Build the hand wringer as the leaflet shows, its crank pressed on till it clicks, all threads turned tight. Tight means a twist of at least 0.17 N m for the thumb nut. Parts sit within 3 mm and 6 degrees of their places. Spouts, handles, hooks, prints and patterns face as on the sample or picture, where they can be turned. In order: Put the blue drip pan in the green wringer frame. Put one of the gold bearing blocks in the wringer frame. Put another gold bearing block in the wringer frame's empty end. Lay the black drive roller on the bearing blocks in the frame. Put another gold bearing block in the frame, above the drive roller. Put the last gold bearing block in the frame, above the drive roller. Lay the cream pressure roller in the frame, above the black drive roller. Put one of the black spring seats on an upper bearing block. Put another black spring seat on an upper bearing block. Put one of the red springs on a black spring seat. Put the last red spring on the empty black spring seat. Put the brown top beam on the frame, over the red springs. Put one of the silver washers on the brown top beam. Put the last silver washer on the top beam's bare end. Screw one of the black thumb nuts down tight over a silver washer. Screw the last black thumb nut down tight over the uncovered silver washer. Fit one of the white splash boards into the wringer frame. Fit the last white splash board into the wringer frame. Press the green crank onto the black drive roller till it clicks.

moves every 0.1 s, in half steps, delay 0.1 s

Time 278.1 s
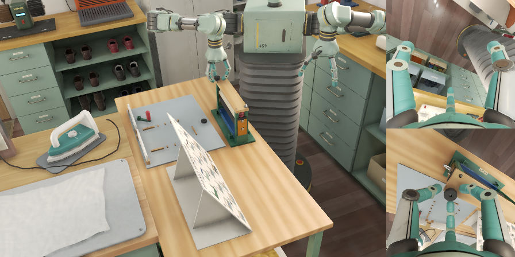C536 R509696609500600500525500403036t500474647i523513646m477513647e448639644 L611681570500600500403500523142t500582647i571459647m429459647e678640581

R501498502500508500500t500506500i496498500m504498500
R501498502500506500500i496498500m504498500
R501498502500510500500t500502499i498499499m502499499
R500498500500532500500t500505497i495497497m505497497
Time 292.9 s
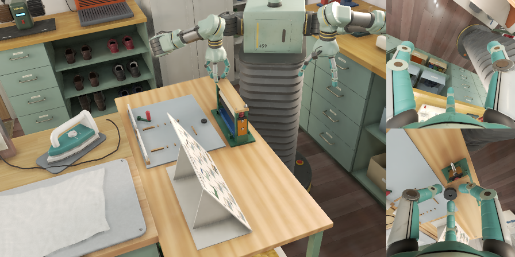C536 R509697609500600500587500450039t500472647i524513646m477514647e449662636 L611681570500600500403500523142t500582647i571459647m429459647e678640581

R501498502500372500500
R499498502500372500500
R499498502500372500500
R501496502500372500500
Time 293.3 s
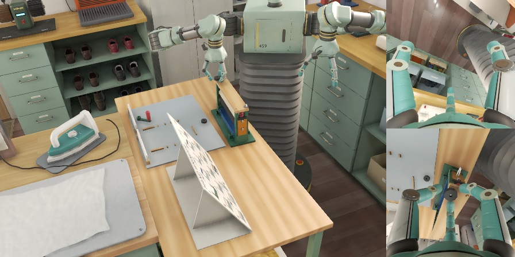C536 R508697609500600500597500524040t500472647i524514646m476514647e448657638 L611681570500600500403500523142t500582647i571459647m429459647e678640581

R501496502498372499500
R501498502498372499500
R501498502500374500500
R501498502500374500500
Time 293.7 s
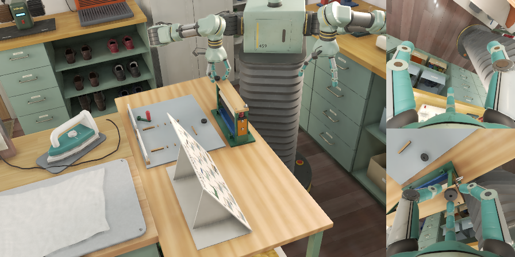C536 R509697609500600500553500585040t500472647i524514646m476514647e447653640 L611681570500600500403500523142t500582647i571459647m429459647e678640581

R501498502500374500500
R499498502500372500500
R501498502500372500500
R501496502500376500500
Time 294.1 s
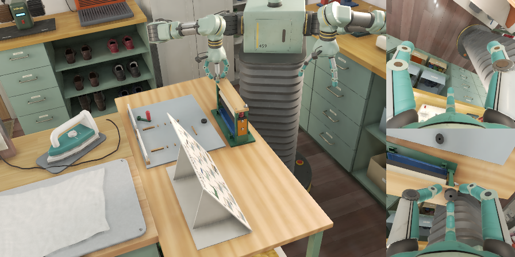C536 R508697609500600500479500598040t500472647i524514646m476514647e447650641 L611681570500600500403500523142t500582647i571459647m429459647e678640581

R501496502500394500500
R499498502500418500500
R499498502500450500500
hold
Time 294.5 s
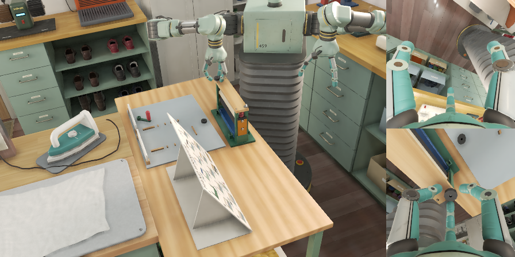C536 R508697609500600500432500573040t500472647i524514646m476514647e447647642 L611681570500600500403500523142t500582647i571459647m429459647e678640581

hold
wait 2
R501498502500502500500t500505500i496498500m505498500
R501498502500504500500
R501498502500506500500t500505500i496498500
